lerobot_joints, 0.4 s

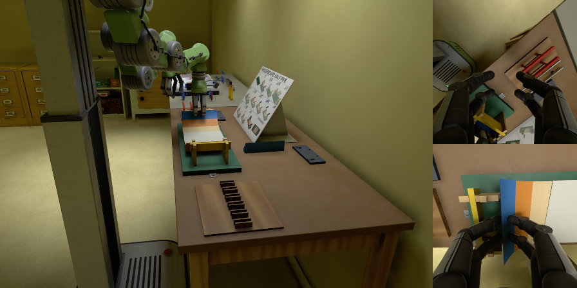R joints -64 26 38 28 143 113 -63, 318 299 877, 0 0 -100, 0 -100 0, 8, tips 19 -12 146, 18 12 145, -18 12 146, -18 -12 147. L joints 66 -38 55 102 55 -140 -142, 208 480 928, 8 16 -98, 64 75 17, 36, tips 19 26 147, 18 -26 147, -18 -26 147, -18 26 147. Torso joints 756. Base. Camera 194 -1026 1259, 14 92 -37, 99 -15 0
{"right_j1.pos": -64.4, "right_j2.pos": 26.4, "right_j3.pos": 38.2, "right_j4.pos": 27.8, "right_j5.pos": 143.1, "right_j6.pos": 112.7, "right_j7.pos": -62.6, "right_grip.pos": 6, "right_thumb_x.pos": 18.7, "right_thumb_y.pos": -12.0, "right_thumb_z.pos": 146.3, "right_index_x.pos": 18.4, "right_index_y.pos": 12.0, "right_index_z.pos": 145.4, "right_middle_x.pos": -18.4, "right_middle_y.pos": 12.1, "right_middle_z.pos": 145.6, "right_ring_x.pos": -18.4, "right_ring_y.pos": -11.8, "right_ring_z.pos": 146.7, "left_j1.pos": 66.0, "left_j2.pos": -38.0, "left_j3.pos": 55.1, "left_j4.pos": 102.0, "left_j5.pos": 54.6, "left_j6.pos": -140.2, "left_j7.pos": -141.8, "left_grip.pos": 29, "left_thumb_x.pos": 18.7, "left_thumb_y.pos": 26.5, "left_thumb_z.pos": 147.0, "left_index_x.pos": 18.4, "left_index_y.pos": -25.9, "left_index_z.pos": 146.6, "left_middle_x.pos": -18.4, "left_middle_y.pos": -25.9, "left_middle_z.pos": 146.7, "left_ring_x.pos": -18.4, "left_ring_y.pos": 26.3, "left_ring_z.pos": 146.8, "t1.pos": 756.0, "forward.pos": 0.0, "left.pos": 0.0, "turn_left.pos": 0.0}

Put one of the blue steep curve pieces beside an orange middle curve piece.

{"right_j1.pos": -63.7, "right_j2.pos": 24.0, "right_j3.pos": 44.0, "right_j4.pos": 29.1, "right_j5.pos": 139.3, "right_j6.pos": 119.6, "right_j7.pos": -59.9, "right_grip.pos": 16, "right_thumb_x.pos": 18.7, "right_thumb_y.pos": -20.5, "right_thumb_z.pos": 146.1, "right_index_x.pos": 18.4, "right_index_y.pos": 20.9, "right_index_z.pos": 145.9, "right_middle_x.pos": -18.4, "right_middle_y.pos": 21.1, "right_middle_z.pos": 146.0, "right_ring_x.pos": -18.4, "right_ring_y.pos": -20.7, "right_ring_z.pos": 146.6, "left_j1.pos": 65.9, "left_j2.pos": -38.1, "left_j3.pos": 55.2, "left_j4.pos": 102.1, "left_j5.pos": 54.6, "left_j6.pos": -140.2, "left_j7.pos": -141.8, "left_grip.pos": 29, "left_thumb_x.pos": 18.7, "left_thumb_y.pos": 26.0, "left_thumb_z.pos": 147.2, "left_index_x.pos": 18.4, "left_index_y.pos": -26.0, "left_index_z.pos": 146.1, "left_middle_x.pos": -18.4, "left_middle_y.pos": -26.9, "left_middle_z.pos": 146.9, "left_ring_x.pos": -18.4, "left_ring_y.pos": 26.7, "left_ring_z.pos": 146.9, "t1.pos": 756.1, "forward.pos": 0.0, "left.pos": 0.0, "turn_left.pos": 0.0}
